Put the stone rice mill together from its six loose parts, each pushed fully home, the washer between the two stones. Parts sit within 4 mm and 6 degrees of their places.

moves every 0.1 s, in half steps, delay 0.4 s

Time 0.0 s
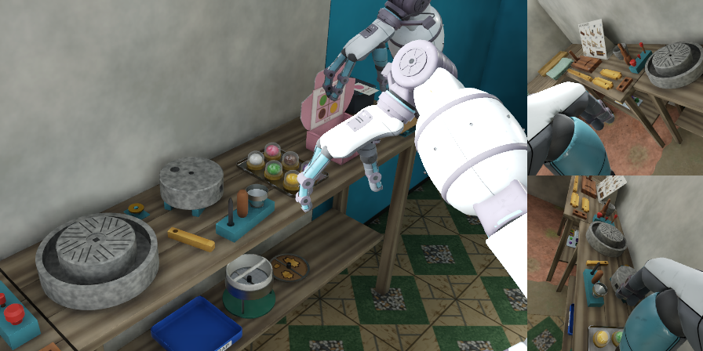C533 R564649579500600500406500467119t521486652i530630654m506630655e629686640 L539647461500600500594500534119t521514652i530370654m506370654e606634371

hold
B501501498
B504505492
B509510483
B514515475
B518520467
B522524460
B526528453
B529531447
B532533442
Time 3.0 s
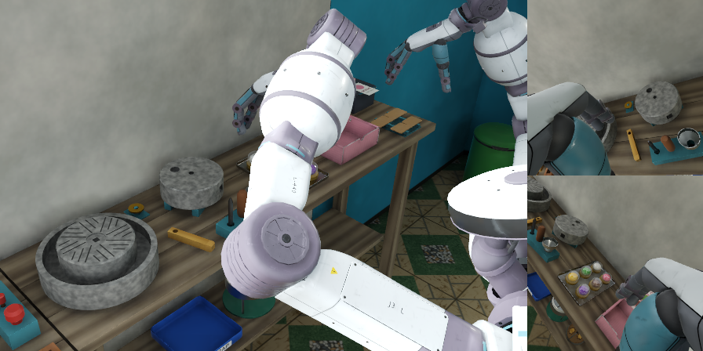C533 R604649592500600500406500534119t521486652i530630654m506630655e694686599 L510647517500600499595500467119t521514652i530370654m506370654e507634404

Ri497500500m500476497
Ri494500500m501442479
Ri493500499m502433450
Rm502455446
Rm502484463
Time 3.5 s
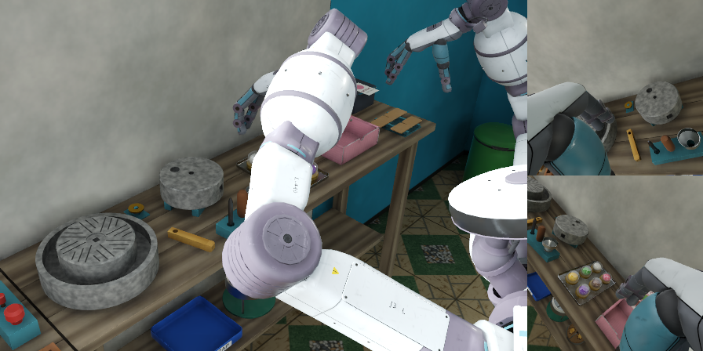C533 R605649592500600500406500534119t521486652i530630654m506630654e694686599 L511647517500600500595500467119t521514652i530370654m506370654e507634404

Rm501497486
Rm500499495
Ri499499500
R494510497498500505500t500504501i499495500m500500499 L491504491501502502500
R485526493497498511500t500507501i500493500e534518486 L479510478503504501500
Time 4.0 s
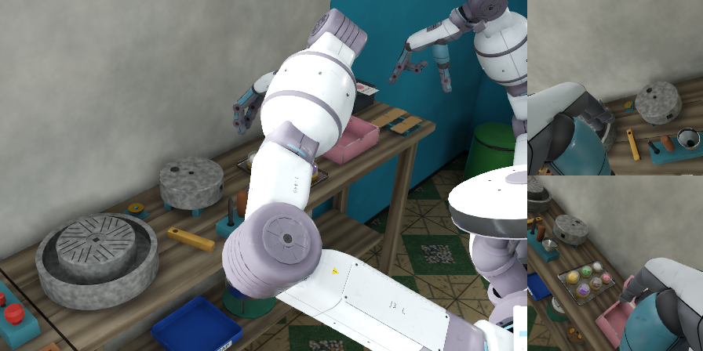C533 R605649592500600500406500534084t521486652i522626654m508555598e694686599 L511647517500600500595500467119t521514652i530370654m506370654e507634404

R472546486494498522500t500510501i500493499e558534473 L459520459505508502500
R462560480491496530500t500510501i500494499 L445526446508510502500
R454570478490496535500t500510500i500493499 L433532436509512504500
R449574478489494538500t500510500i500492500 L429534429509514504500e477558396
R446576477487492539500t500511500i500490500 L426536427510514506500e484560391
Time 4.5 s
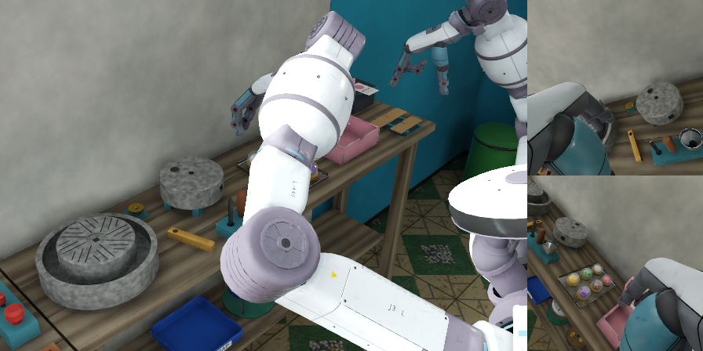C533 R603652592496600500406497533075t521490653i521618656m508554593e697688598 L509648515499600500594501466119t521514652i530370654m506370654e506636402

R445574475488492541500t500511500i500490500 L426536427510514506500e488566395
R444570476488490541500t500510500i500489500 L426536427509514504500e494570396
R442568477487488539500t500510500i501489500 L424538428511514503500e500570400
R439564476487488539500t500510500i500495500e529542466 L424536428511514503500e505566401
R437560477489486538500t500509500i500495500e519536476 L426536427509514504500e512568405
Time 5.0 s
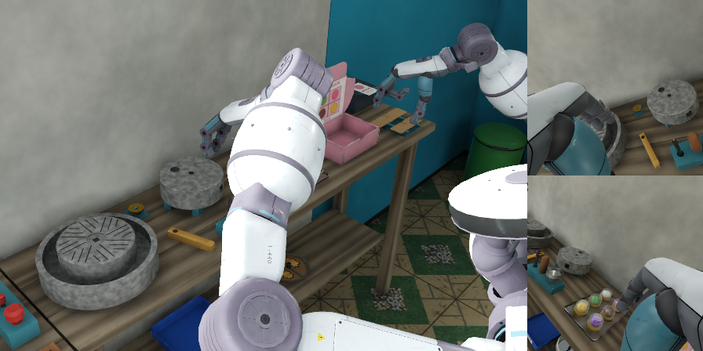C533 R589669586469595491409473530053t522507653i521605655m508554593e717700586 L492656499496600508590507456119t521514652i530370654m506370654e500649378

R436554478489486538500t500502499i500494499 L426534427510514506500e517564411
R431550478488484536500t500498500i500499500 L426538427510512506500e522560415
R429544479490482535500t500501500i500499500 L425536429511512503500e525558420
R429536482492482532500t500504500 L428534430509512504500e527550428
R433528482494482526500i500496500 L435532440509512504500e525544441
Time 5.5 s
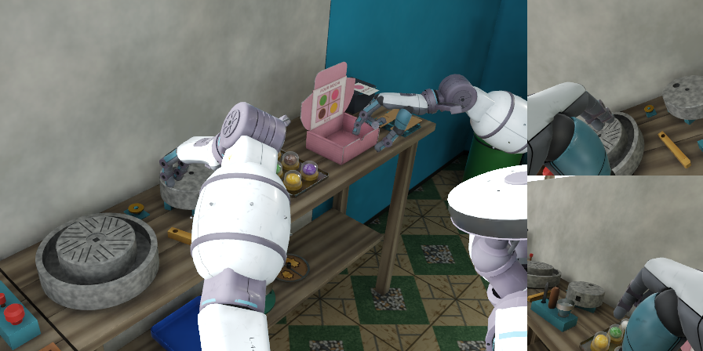C533 R573685580442578478419447524031t522522654i522593655m508554593e726711577 L473665481494598517583515446119t521514652i530370654m506370654e500667353

R440518482495482521500t501517497i502482497m500500497 L447524449507510505500
R447512486496484518500t500501500i500500501m500500501 L455522456506508503500
R449508487497486515500i499505501m500500501e438542525 L457520459506508503500
R448502485499484514500t499493501i499509501e435532527 L460520460505508502500
R446496484500484512500e434522529 L460520460505506502500
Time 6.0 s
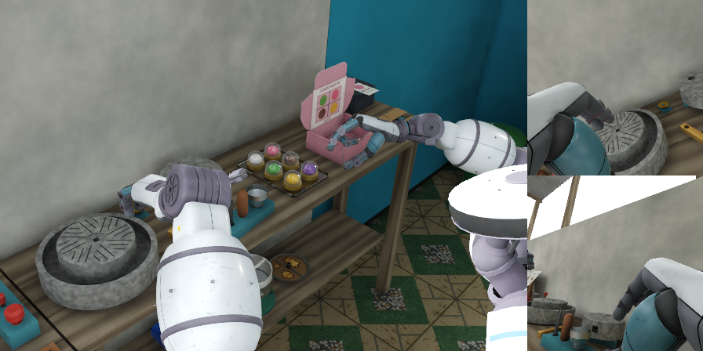C533 R554694573428557461433427517026t522525653i522589655m508554593e717722581 L454674463492596526575523438119t521514652i530370654m506370654e506680333

R446492484500484512500e429518529 L461518462505506502500
R446492484499484510500e427514529 L461520462506506503500
R448488485501486506500e434498529 L463518466506506503500
R451484486502488504500e439480531 L465516465504506503500
R453480485504488503500 L466516466504508503500
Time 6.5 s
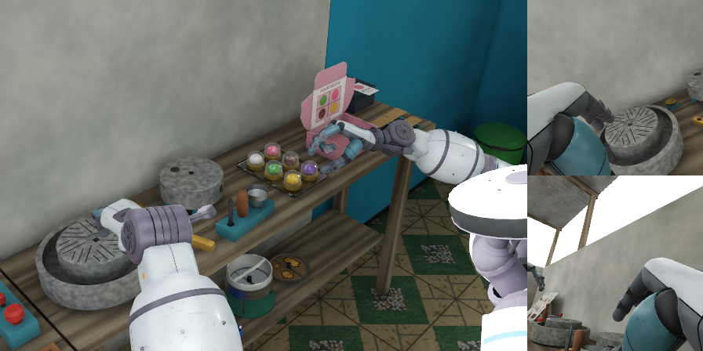C533 R540695569427547450442419509024t521527653i522589655m509554593e700731588 L443679453492594532570528434119t521514652i530370654m506370654e510687325

R454480486504488503500 L466516466505506502500
R458480486504492500500 L470516473505504502500
R466480487504494495500 L478510480504504503500
R471478489506496494500e472440524 L484508484
R471480489506498494500e472448520 L486506483501502502500
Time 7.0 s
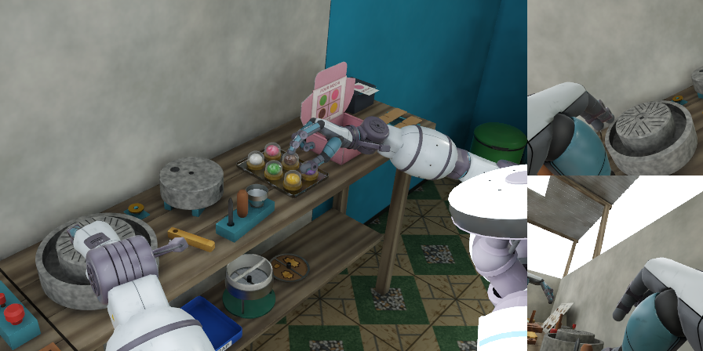C533 R528691565432543441446416501024t521527653i522589655m509554593e683729596 L434684444492593536565532431119t521514652i530370654m506370654e513692321

R469482489504498495500e467464515 L484508484503502501500
R469480489504496495500e464480513 L482508485503504501500
R470480487505496493500e458482511 L483510486
R472478486506500490500e463478511 L490506490
R473478485508502489500e465476510 L492502490501502502500
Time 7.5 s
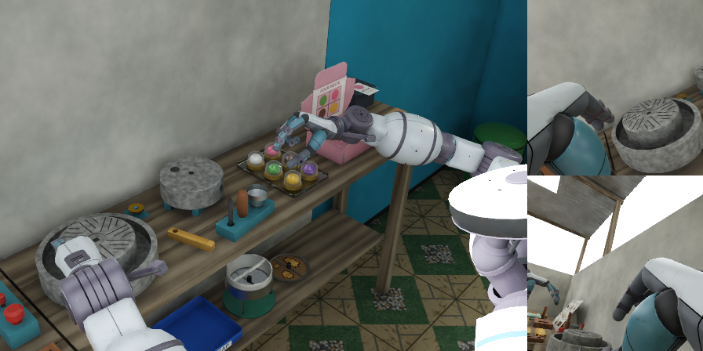C533 R519687562436548439444417494024t521527653i522589655m509554593e673718603 L428686439492592539562535430119t521514652i530370654m506370654e514695320

R473478485508502489500e459480509 L493502492
R473478483508502489500e455490506 L491502491503502501500
R472480481508504486500e450496504 L492506493
R467478477513506482500e441494505
R463474474515510478500e424492503
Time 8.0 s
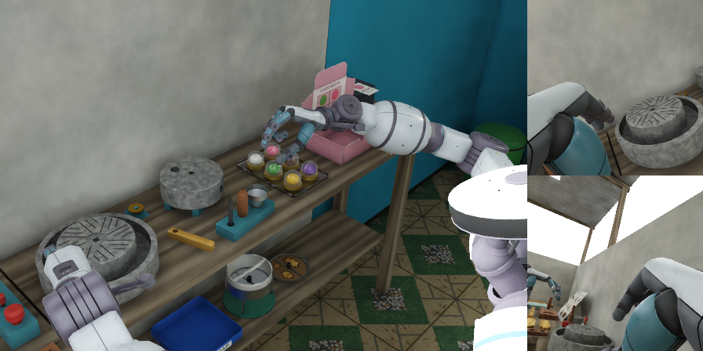C533 R511682558442556441437423489024t521527653i522589655m509554593e663712606 L424688435492591540560537429119t521514652i530370654m506370654e514696319

R462476473515514473500e417484502
R463480470516518471500
R466484471516520471500
R470488471516522471500
R473494471516524471500
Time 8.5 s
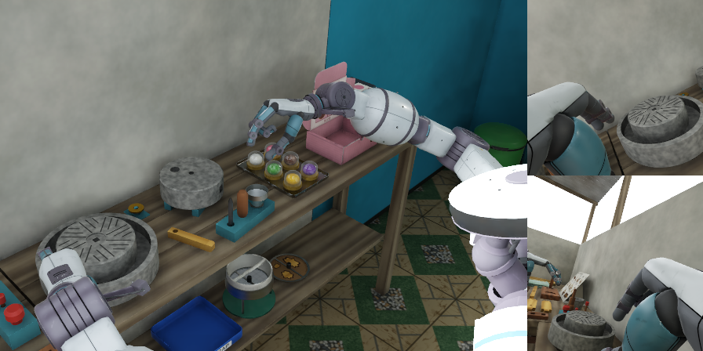C533 R503676554449569449426434486024t521527653i522589655m509554593e647710607 L423689434493591542559538429119t521514652i530370654m506370654e514697319

R474498473517524473500
R474502473517526473500
R477506474515526473500
R478508473515526473500
R479510475515526473500
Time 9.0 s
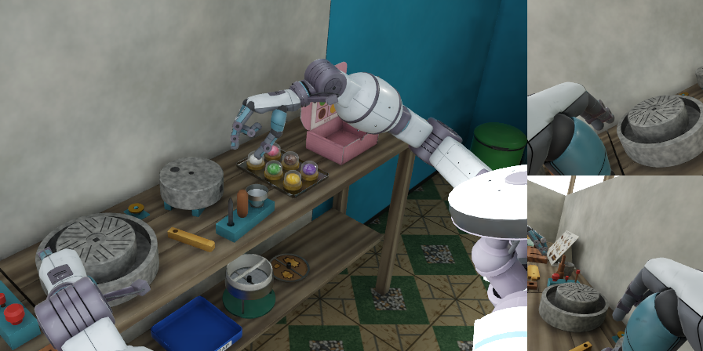C533 R496674549460585465411455493024t521527653i522589655m509554593e626703606 L423689434493591542559538429119t521514652i530370654m506370654e514697319

R479512475515528473500
R479516475515528473500
R480520477514528476500
R481524478514528476500
R485540481512522480500e451478472
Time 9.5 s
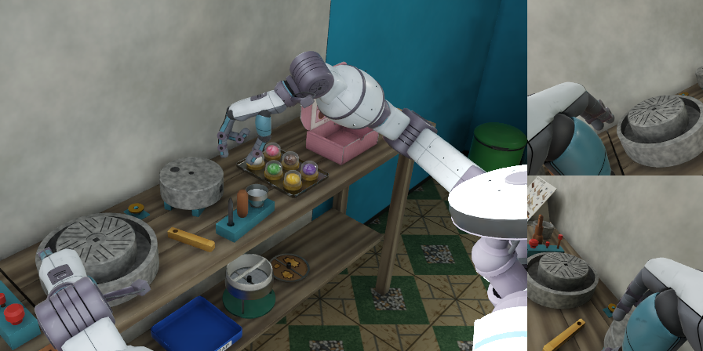C533 R490675543476596483403478511024t521527653i522589655m509554593e606693601 L423689434493591541559538429119t521514652i530370654m506370654e514697319

R490560485508516486500e473500485
R496564493505508493500e494516497
R499550498
R500526500
R502512499
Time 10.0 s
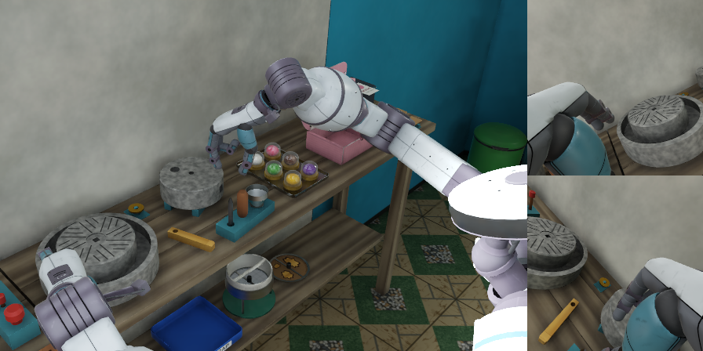C533 R486681537496600498406497535024t521527653i522589655m509554593e588685593 L423689434493591542559538429119t521514652i530370654m506370654e514697319

hold
hold
R501518497499500498500t500501500i500499500
R501538493t500504500i500496500
R502554495t500505500i500495500
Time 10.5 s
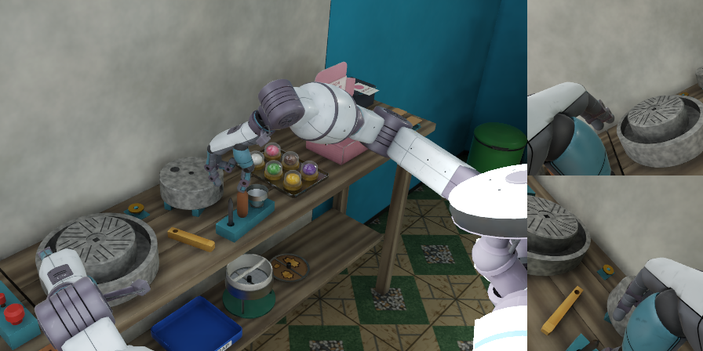C533 R485692537500600500408500539024t521527653i522589655m509554593e588689593 L423689434493591542559538429119t521514652i530370654m506370654e514697319

R501556497i500495500
R502546499t500503500i501495500
R500530500t500503500i501495500
R500514500t500503500i501495500
Rt500503500i500495500e504496503
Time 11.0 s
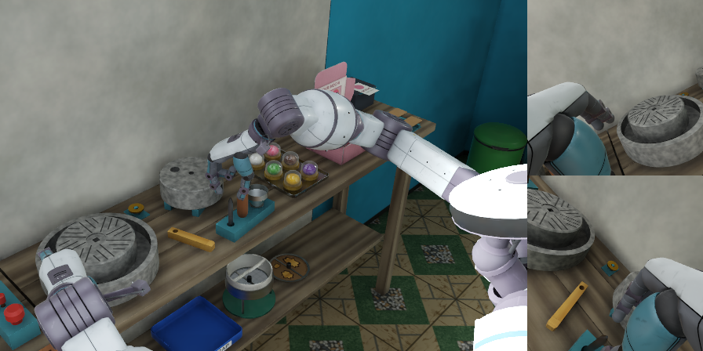C533 R485698536500600500408500539020t521530653i522586655m509554593e589692594 L423689434493591542559538429119t521514652i530370654m506370654e514697319

Rt500504500i500495500
Ri500495500
Rt500504500i501495500
Rt500504500i501495500
Rt500504500i501495500
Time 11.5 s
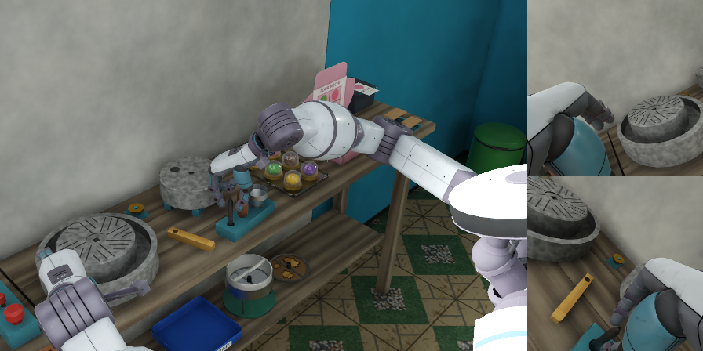C533 R485705535500600500408500539012t522534653i524578655m509554593e590695594 L423689434493591542559538429119t521514652i530370654m506370654e514697319

Rt499504500i500495500
Rt499504500i500495500
Rt500503499i500496498
R500498500t501508497i501491496m500500497
R500486500t502514495i503486494m500499496
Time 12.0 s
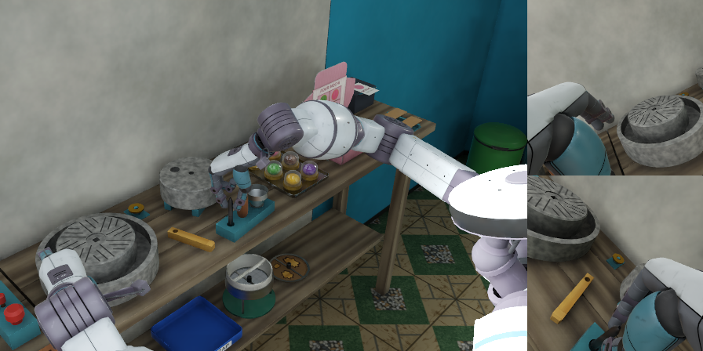C533 R485705535500600500408500539003t522539653i524571655m508554593e590695594 L423689434493591542559538429119t521514652i530370654m506370654e514697319

R497468499t502515496m500500496
R490454494500502500500m500500496
R474450487i502486495m500500496
R447458470500502500500m500500496
R420466457500504500500m500500496e421472447
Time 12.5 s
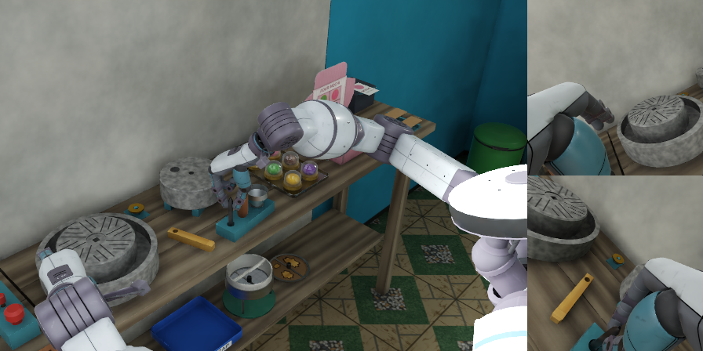C533 R485704536501600500408500539000t521542653i525568655m508554590e590695594 L423689434493591542559538429119t521514652i530370654m506370654e514697319

R405472447501506502500e413466436
R400468445t502513496m500500496e413464429
R401468444501504502500e414466422
R400468445501506502500e418464417
R399468444502506504500m500501498e424464414
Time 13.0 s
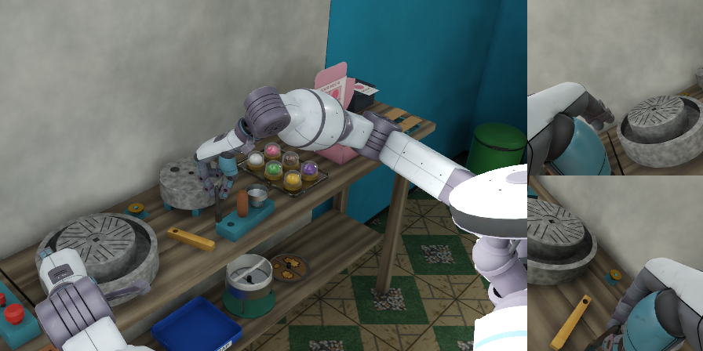C533 R475694530501600499409501540000t521543653i525568655m509554584e578689587 L423689434492591541559538429119t521514652i530370654m506370654e514697319

R399468444502504504500e428462410
R400468445502504504500e435462406
R402468446502506504500e442460402
R411470450
R422476458502504504500
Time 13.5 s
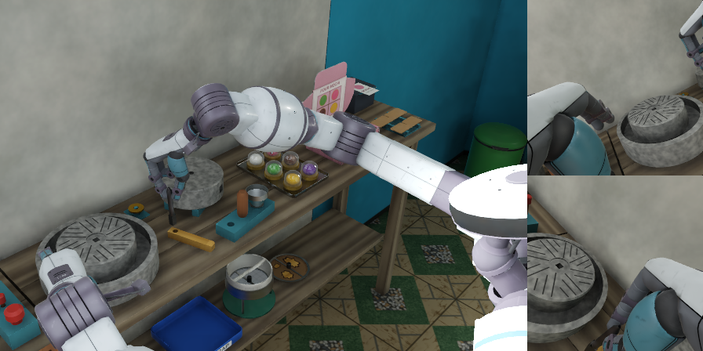C533 R450686517501600499411502545000t521543653i525568655m509555580e557679567 L423689434493591541559537429119t521514652i530370654m506370654e514697319

R441482471
R463488482502502504500
R483492493
hold
R498500501
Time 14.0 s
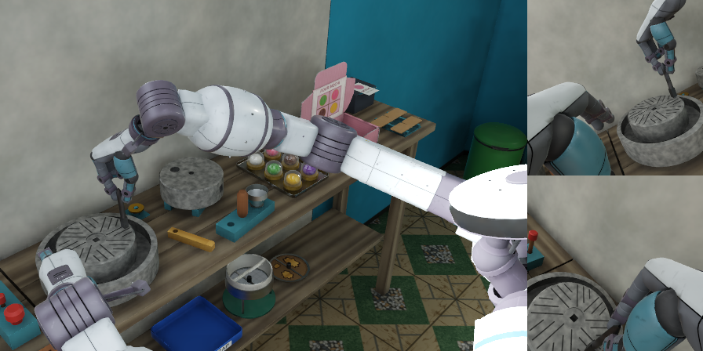C533 R426678504502600500412502548000t521543653i525568655m509555579e541669542 L423689434493591541559537429119t521514652i530370654m506370654e514697319

hold
R496502497499502503500
R484508495499506503500
R468516492499508503500t503513496
R463522491499510503500
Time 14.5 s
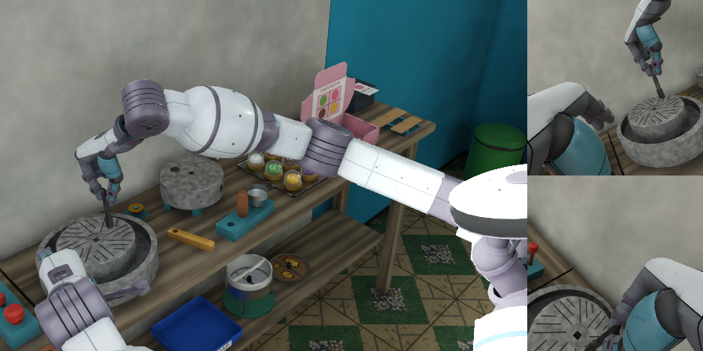C533 R421677501501600501413500549000t521543653i525568655m509555579e539667535 L423689434493591542559538429119t521514652i530370654m506370654e514697319

R467526493499508503500
R481524494501506502500
R495520498
R500514500
R501512502
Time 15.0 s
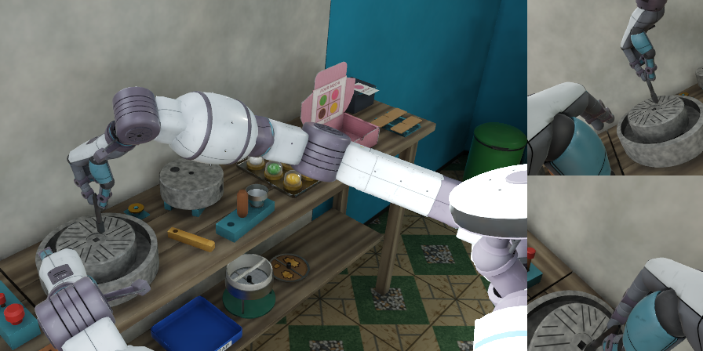C533 R416680500499600500415499553000t522543653i525568655m509555579e537668530 L423689434493591542559538429119t521514652i530370654m506370654e514697319

R500508500
hold
hold
hold
hold
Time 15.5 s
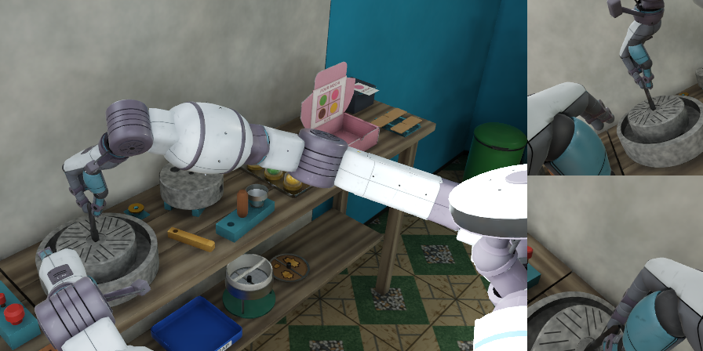C533 R413685500498600500417498555000t522543653i525568655m509555579e535671528 L423689434493591542559538429119t521514652i530370654m506370654e514697319

R500510500
R500520500e503506510
R500526500
R501522502
R500522500
R500516500
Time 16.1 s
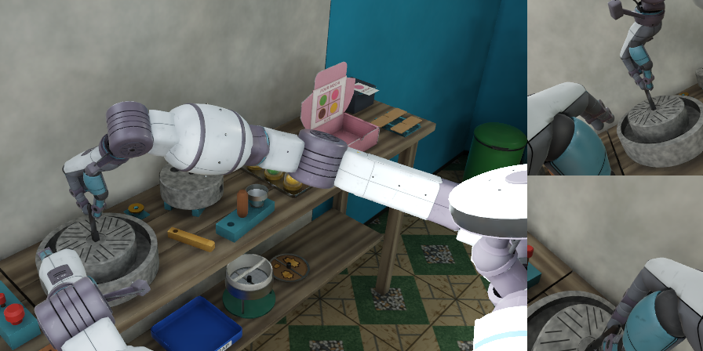C533 R413686499498600500417498555000t522543653i525568655m509555579e535671529 L423689434493591542559538429119t521514652i530370654m506370654e514697319

R500510500
hold
R500504500
hold
Rt503512496i501487495
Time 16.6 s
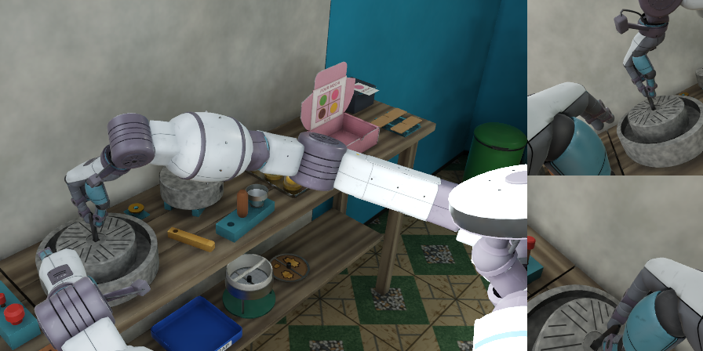C533 R413691499498600501417498555000t522543653i525568655m509555579e536674531 L423689434493591542559538429119t521514652i530370654m506370654e514697319

Rt503506499i500497499m500499504
Rt501488503i499514503m499499529
Rt499466504i501538504m498527563
Rt499448499i503550500m497558565
Rt499458496i504537497m498566541
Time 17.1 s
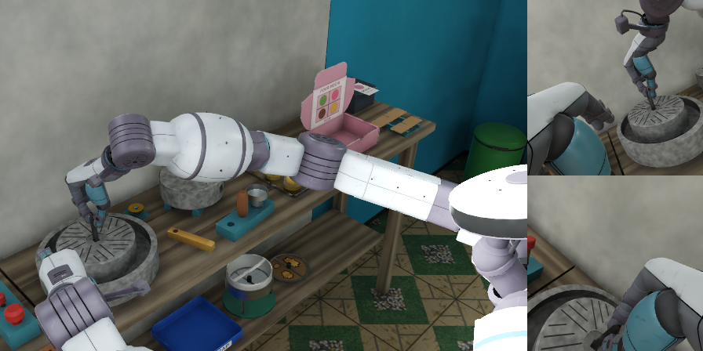C533 R413692499498600500417498555000t522542653i525568655m509555579e536674531 L423689434493591542559538429119t521514652i530370654m506370654e514697319

Ri505522496
Rt500490498i503513497m500520501
Rm500513500
hold
hold
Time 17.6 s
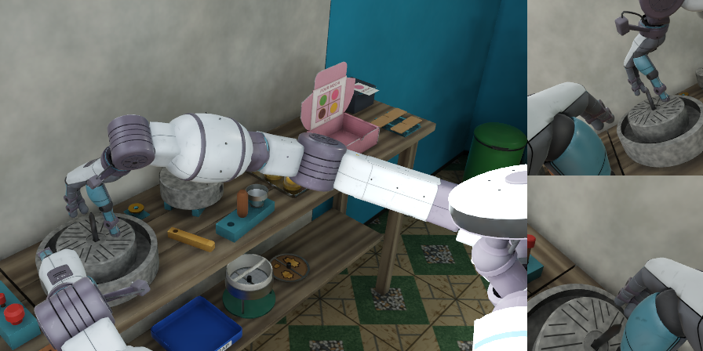C533 R413692499498600500417498555094t522496654i527617657m506604653e536675531 L423689434493591542559538429119t521514652i530370654m506370654e514697319

hold
hold
hold
hold
hold
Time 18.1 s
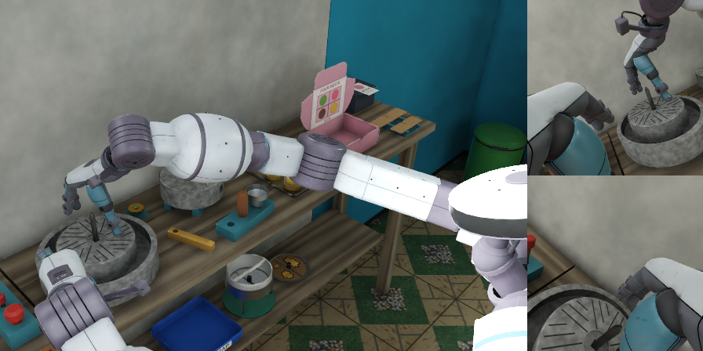C533 R413692499498600500417498555119t521486652i530629654m505630654e536675531 L423689434493591542559538429119t521514652i530370654m506370654e514697319

hold
hold
hold
hold
hold
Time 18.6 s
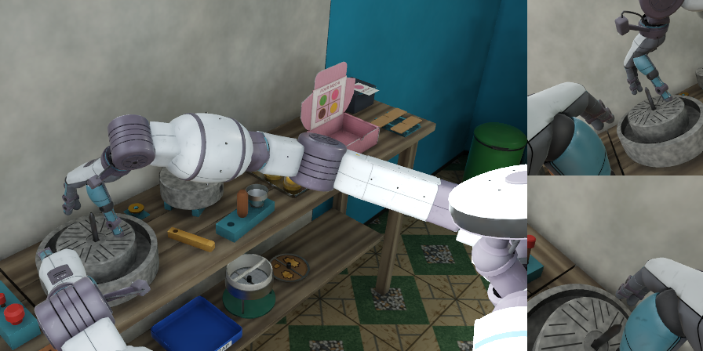C533 R413692499498600500417498555119t521486652i530629654m505630654e536675531 L423689434493591542559538429119t521514652i530370654m506370654e514697319

hold
hold
hold
hold
hold
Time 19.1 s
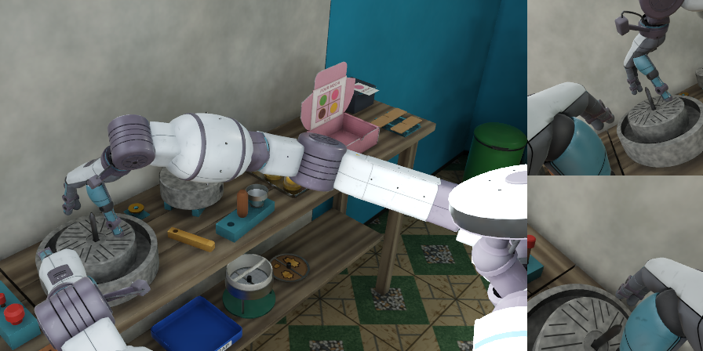C533 R413692499498600500417498555119t521486652i530629654m505630654e536675531 L423689434493591542559538429119t521514652i530370654m506370654e514697319

hold
hold
hold
hold
hold
hold
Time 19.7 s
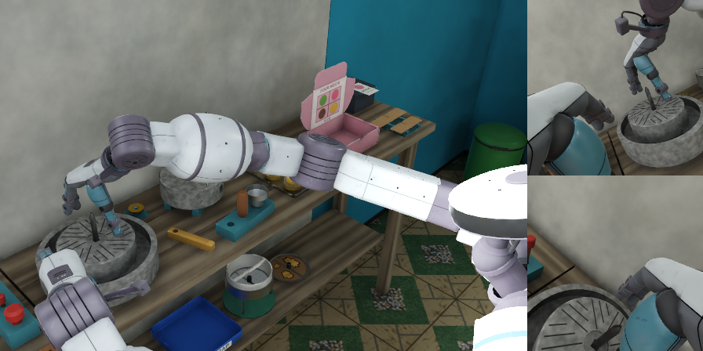C533 R413692499498600500417498555119t521486652i530629654m505630654e536675531 L423689434493591542559538429119t521514652i530370654m506370654e514697319

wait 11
R501480502t500506501i500498500m500498500
R501460511500504500500t500510502i500495501m500495500
R506456531500516500500t500512501i500493500m500491500
R509472554500528500500t500511500i500494499m500490500
R512488573500538500500t500511500i500494499m500489501
R513498577500540500500t500510500i500494499m500490500e506486511
R512504576499540498500t500506500i500492500m500489500e506488506
R513506575500540500500t500505500i500490500m500489500e500492504
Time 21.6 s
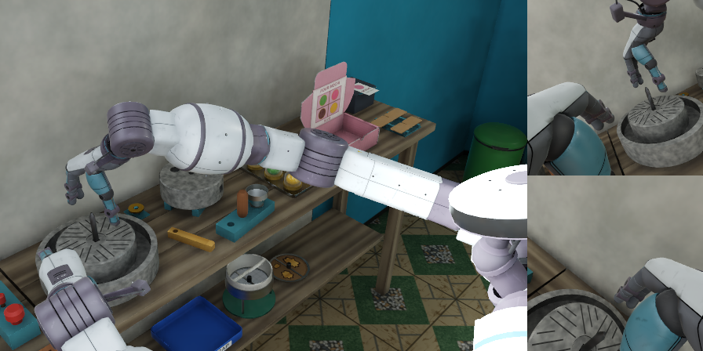C533 R414685503498600500421499561103t522498653i529620656m505623654e536671530 L423689434493591542559538429119t521514652i530370654m506370654e514697319

R512514571500540500500t500504500i500495500m500495500e501500502
R511524569502540499500i500496500m500496500e498506496
R510534565501540497500t500499500i501500500m500499500e498508492
R511542562502540499500t500503500i500497500m500497500
R509546559500540500500t499500500i500499500m500499500
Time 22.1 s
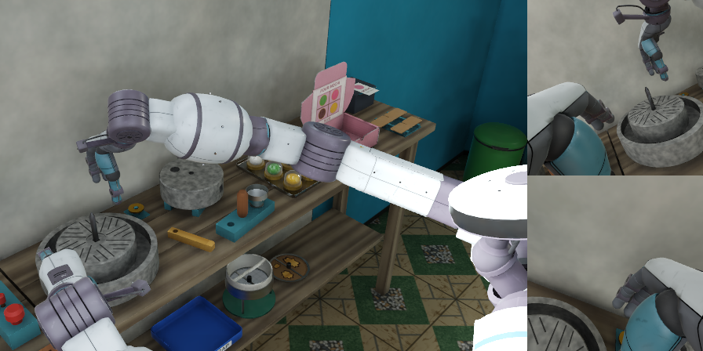C533 R418686523498600500447499585076t522509653i529607655m506605655e537668532 L423689434493591542559538429119t521514652i530370654m506370654e514697319

R509552559500540500500
R509552559502540499500t500506500i500496500m500498500
R510550556502538499500t500501500i500499500m501500500
R509544550502536499500t500503500i500498500m500499500
R508538544500530500500t500498500m500501500
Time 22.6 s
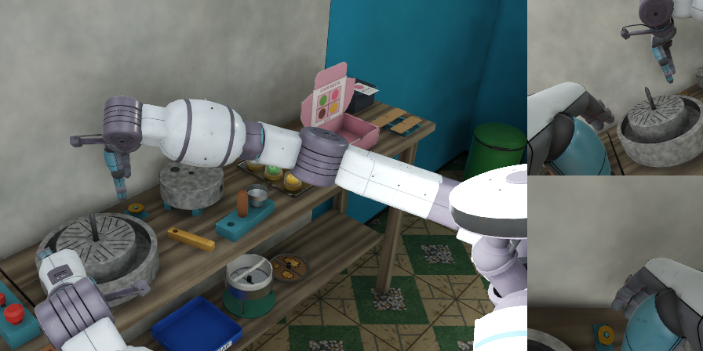C533 R421696539499600499481500598071t521512653i530605655m506603655e536671531 L423689434493591542559538429119t521514652i530370654m506370654e514697319

R506528531500522500500t500499500
R504518523502516499500
R501508511
R501502502
hold
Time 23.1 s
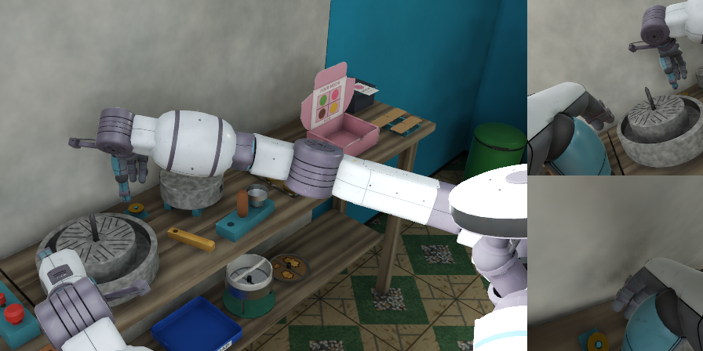C533 R423707552500600499512501599068t521514653i530602655m506602655e534675525 L423689434493591542559538429119t521514652i530370654m506370654e514697319

hold
R499520494t500501500i500499500m500498500
R500540487t500505500i500495500m500495500
R499556489m500495500
R500556496498500501500t500504500i500495500m500495500
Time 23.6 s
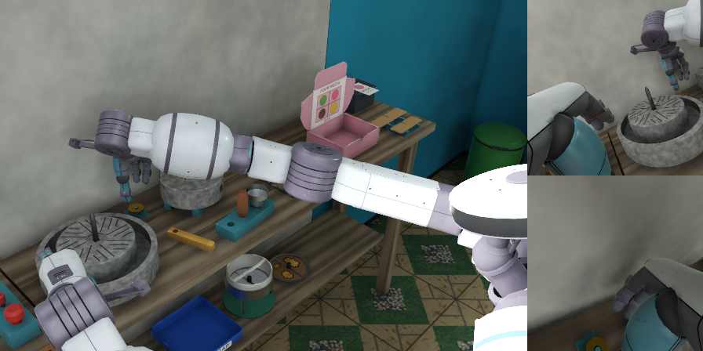C533 R424709554500600500517500599068t521514653i530602655m506603655e533675521 L423689434493591542559538429119t521514652i530370654m506370654e514697319

R501546497t500504500i500495500m500495500
R502530499t500504500i500495500m500495500
R500514500t500504500i500494500m500495500
Rt500504500i500494500m500495500
Rt500504500i500494500m500495500
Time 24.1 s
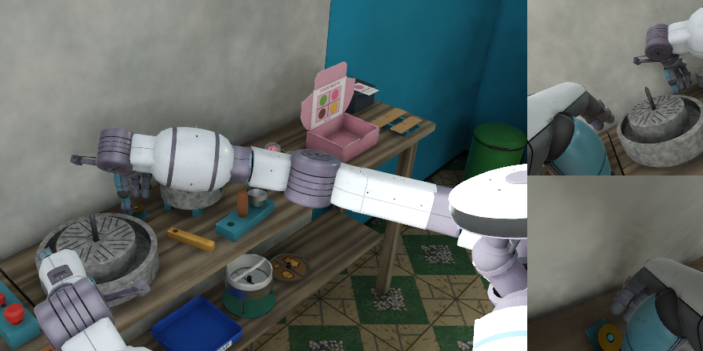C533 R424720552500600500517500599057t522518653i530597655m506597655e533682525 L423689434493591542559538429119t521514652i530370654m506370654e514697319

Rt500504500i500494500m500495500
Rt500505500i500494500m500495500
Rt500505500i500494500m500495500
Rt500505500i500494500m500495500
Rt500505500i500494500m500495500
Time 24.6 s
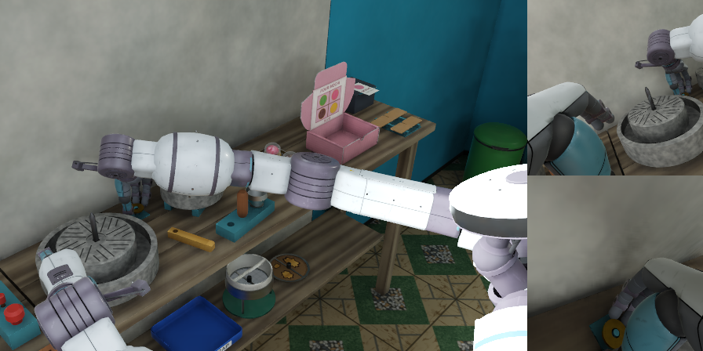C533 R424723552500600500517500599043t522525653i529587655m506588655e533685527 L423689434493591542559538429119t521514652i530370654m506370654e514697319

Rt499500500i500499500m500495500
Rt500503499i500497499m500499499
R500498500t500508498i500495498m500499499
R500486500t501512498i500493498m500499499e499484498
R501468497m500498499
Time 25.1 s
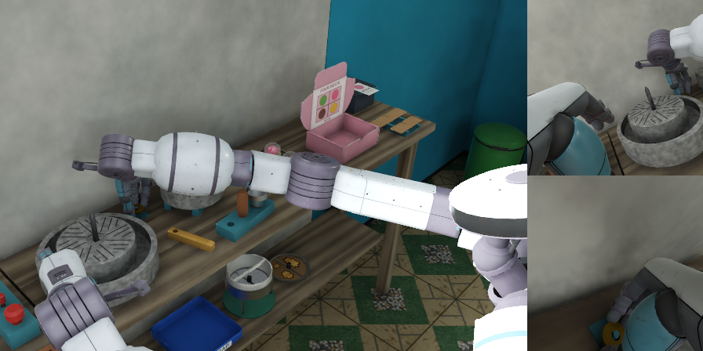C533 R424723552500600500517500599032t522529654i530581655m506581655e533685527 L423689434493591542559538429119t521514652i530370654m506370654e514697319

R499448489500492500500m500497499
R496440477500484500500i500493498
R493434463500474500500
R491432450500464500500
R489430442500460500500t501510498
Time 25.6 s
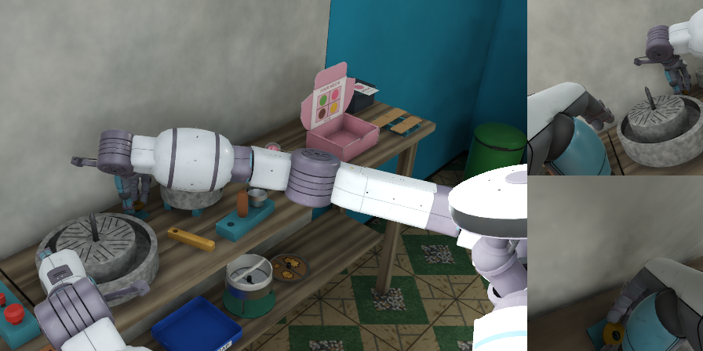C533 R424719552500600500516500599030t522530653i530580655m506582655e533682526 L423689434493591542559538429119t521514652i530370654m506370654e514697319

R489428442500460500500
R489428442500460500500e508462507
R491432441500458500500
R490436440500458500500
R488446436499460498500
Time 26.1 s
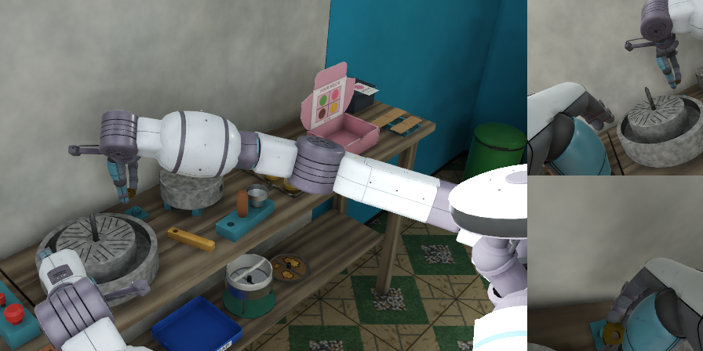C533 R421701540500600500488500599030t522530653i530579655m506581654e535676529 L423689434493591542559538429119t521514652i530370654m506370654e514697319

R486458428499460498500
R486470424498460501500
R485482419498460501500e497494490
R485492415498460501500e496496489
R485498419500464500500
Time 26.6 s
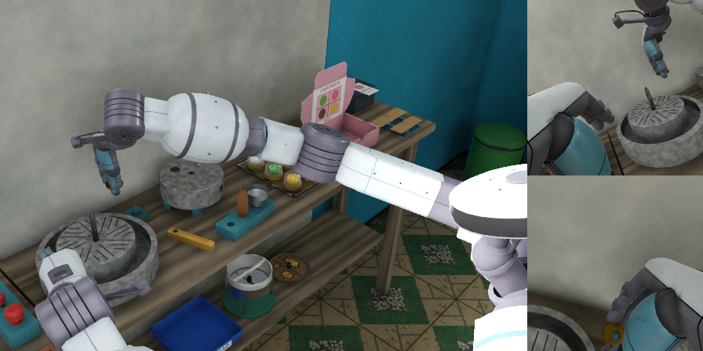C533 R418685525501600500453500588030t522530653i530579655m506581654e536668529 L423689434493591542559538429119t521514652i530370654m506370654e514697319

R487500430500468500500
R490498448498476501500
R495500466498484501500
R498500483
hold
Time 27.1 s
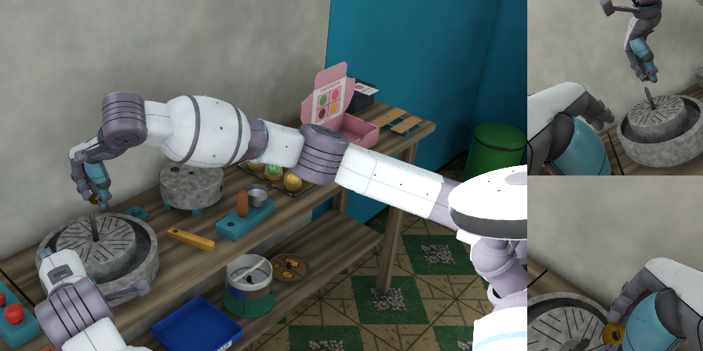C533 R414682504500600501426500567030t522530653i530579655m506581654e535666525 L423689434493591542559538429119t521514652i530370654m506370654e514697319

hold
hold
R498508501
R498516501
R497522499498500501500
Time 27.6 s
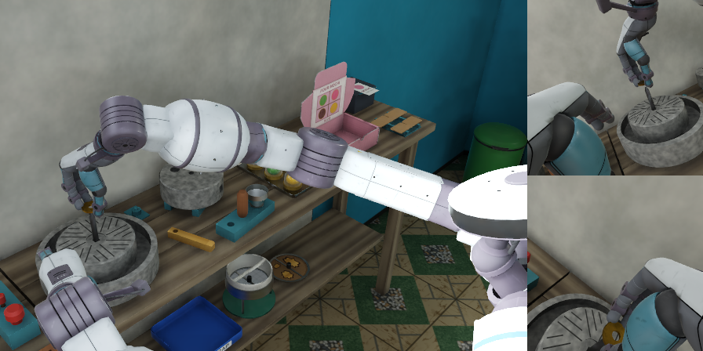C533 R413682498500600500420500560030t522530653i530579655m506581654e534667523 L423689434493591542559538429119t521514652i530370654m506370654e514697319

R499522498
R500522500
R500522500
R500532500
R500544500
R501554502e500526516
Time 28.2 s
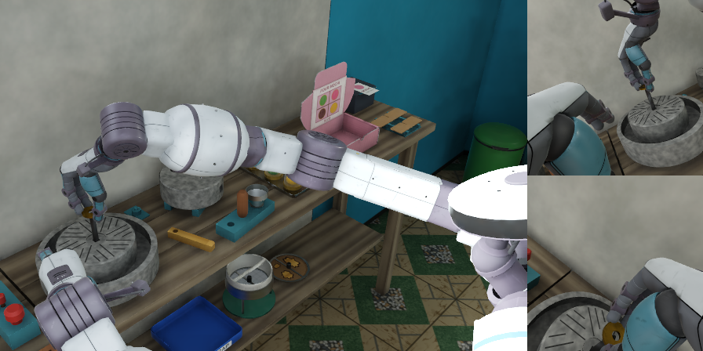C533 R412685498500600499420500560030t522530653i530579655m506581654e534670524 L423689434493591542559538429119t521514652i530370654m506370654e514697319

R501552502e502524517
R502540499
R502526499
R499512498
hold
